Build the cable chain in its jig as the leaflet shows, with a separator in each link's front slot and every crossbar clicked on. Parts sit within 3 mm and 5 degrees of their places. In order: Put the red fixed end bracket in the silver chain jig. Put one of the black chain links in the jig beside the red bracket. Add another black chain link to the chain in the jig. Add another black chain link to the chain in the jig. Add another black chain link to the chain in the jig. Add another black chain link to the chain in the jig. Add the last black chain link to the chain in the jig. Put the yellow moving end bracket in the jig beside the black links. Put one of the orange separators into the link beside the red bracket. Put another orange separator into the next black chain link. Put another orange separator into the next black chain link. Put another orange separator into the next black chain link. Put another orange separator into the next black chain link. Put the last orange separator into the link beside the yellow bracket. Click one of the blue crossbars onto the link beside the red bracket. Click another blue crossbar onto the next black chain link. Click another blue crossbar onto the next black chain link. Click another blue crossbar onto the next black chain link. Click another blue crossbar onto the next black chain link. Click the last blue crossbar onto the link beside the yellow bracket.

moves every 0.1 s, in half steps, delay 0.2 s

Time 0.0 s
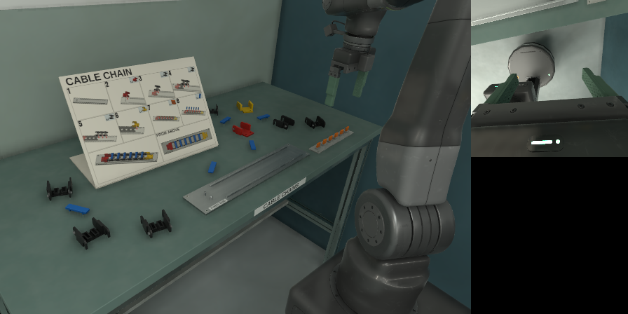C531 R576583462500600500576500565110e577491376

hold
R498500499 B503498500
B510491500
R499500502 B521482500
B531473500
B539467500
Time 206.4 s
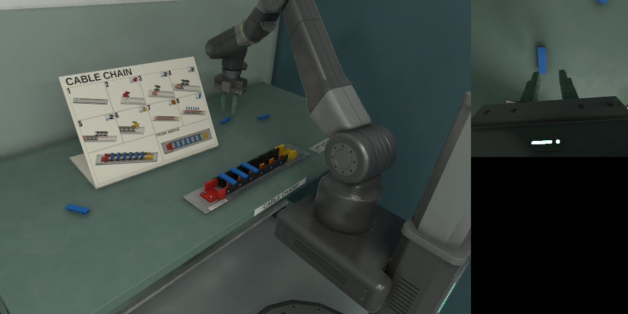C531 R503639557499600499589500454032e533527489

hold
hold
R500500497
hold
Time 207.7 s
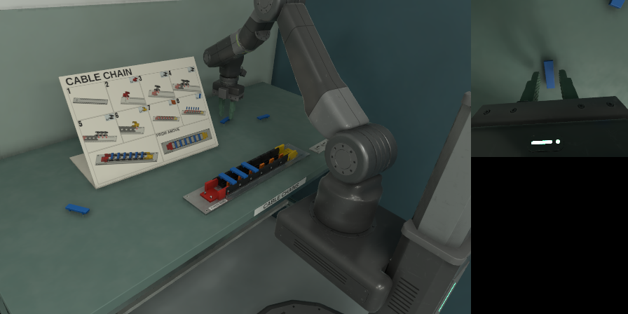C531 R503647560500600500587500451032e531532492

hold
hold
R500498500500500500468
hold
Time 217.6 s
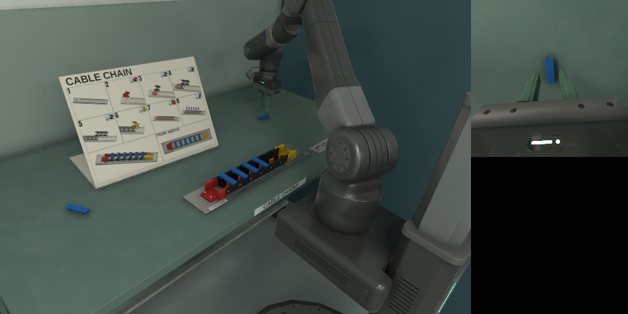C531 R538642572500600500436500577032e550528498

R500530497
R500524497
R498514499
R500506497
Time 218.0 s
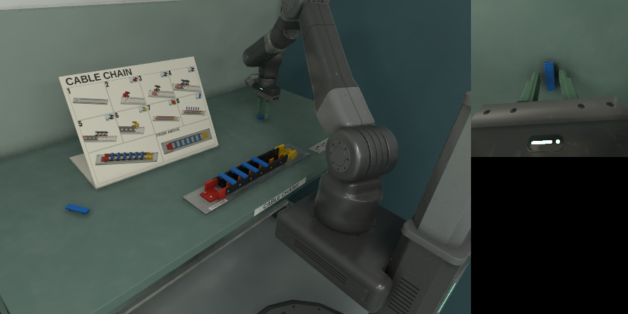C531 R538649572500600500436500577032e549531501

hold
R501498498
R501498498500500500468
hold
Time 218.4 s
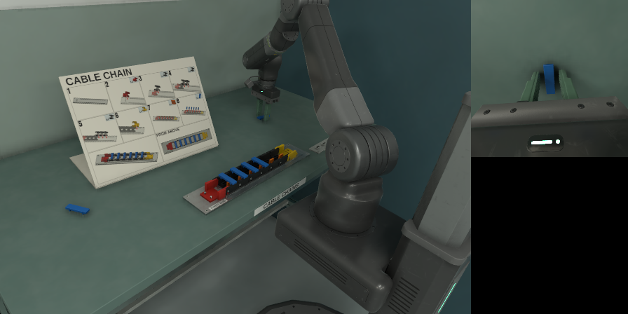C531 R538650572500600500436500577032e549531501

R500498497
hold
hold
hold
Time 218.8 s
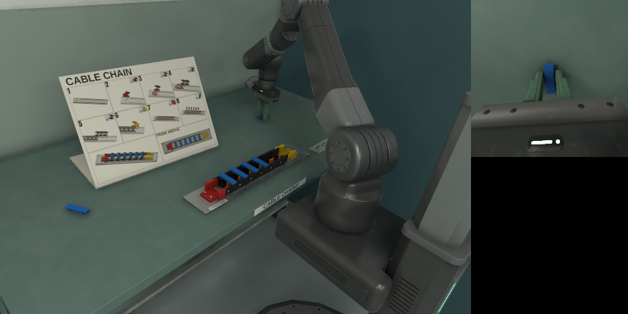C531 R538650572500600500436500577015e549532501

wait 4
R500496497
hold
hold
hold
R501490498
R500478497
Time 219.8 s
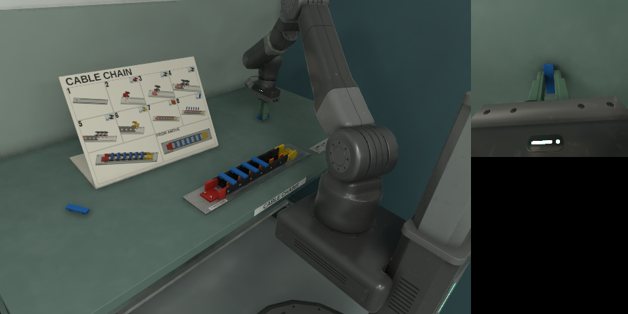C531 R538649572500600500436500577015e549531501

R500458494500502500500
R499444486501506498500
R499440467501516498500
R498444443500526500500
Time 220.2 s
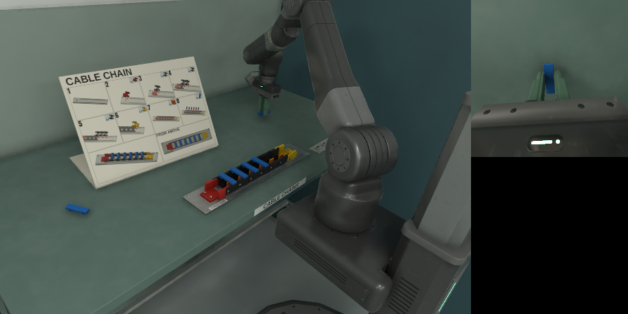C531 R538642571500600500437500578015e550527497

R498456418500538500500
R496468395501546498500
R496482380500552497500
R498492375500556497500
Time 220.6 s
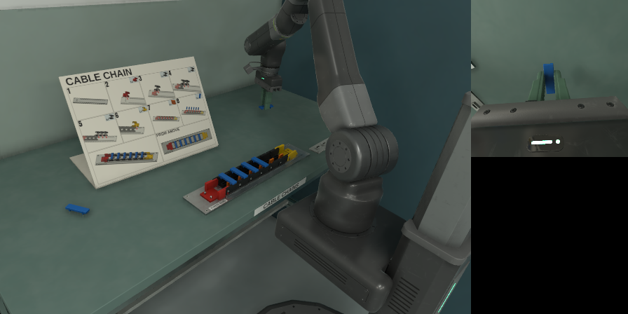C531 R538633555501600501460499592015e551514484

R498498375500558497500
R496500374498558499500
R497500372498558499500
R497498372498558499500
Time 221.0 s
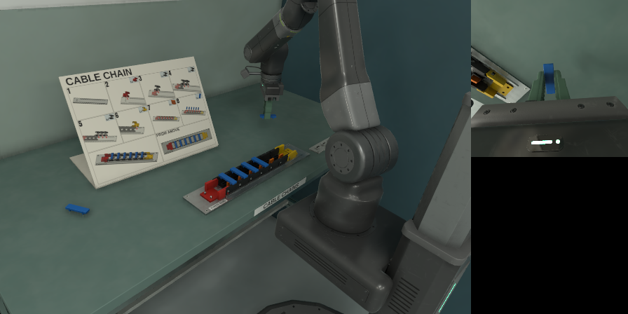C531 R537632525503600500506499600015e552504468

R498498375498558499500
R498500378497558497500
R497506391497556497500
R498512409498550499500
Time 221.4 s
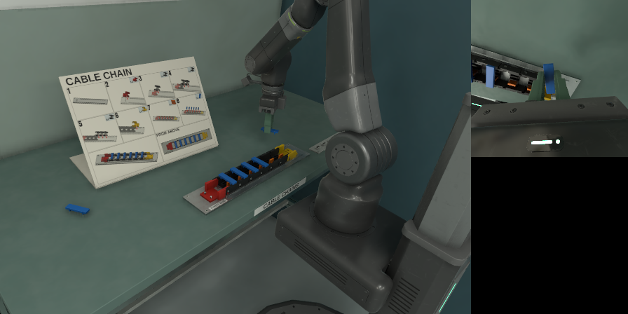C531 R537632499504600498547499588015e554498453

R498520431497538500500
R499526452499528502500
R501526474500516500500
R499522489
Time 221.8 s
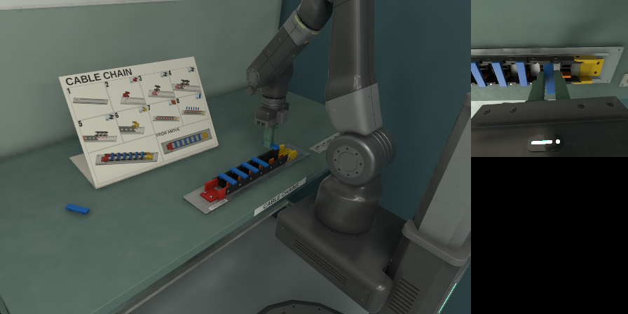C531 R537636486504600497567500574015e553497447

R500516497
R500510500
hold
hold
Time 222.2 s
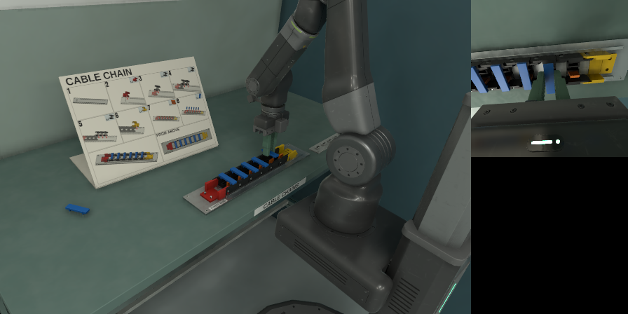C531 R537640485504600497569500572015e550498449

hold
hold
hold
R502500501
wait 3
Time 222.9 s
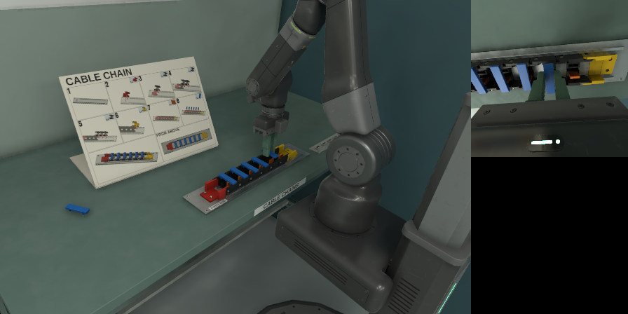C531 R537640485504600497569500572015e550498450

R501504498
R504508498
R503508500
R501506498
